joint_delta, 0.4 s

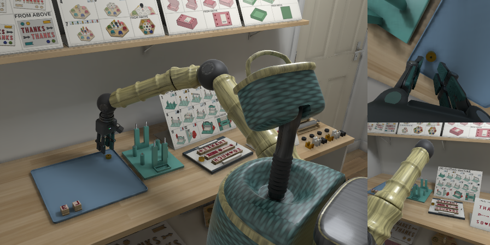R joints 119 19 36 71 -51 -56 30, 964 -179 64, 17 0 -99, -2 100 -1, 36. Torso joints 529. Camera -225 672 914, 58 -68 -45, -75 -66 3

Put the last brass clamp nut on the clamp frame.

R493496492501500512515500
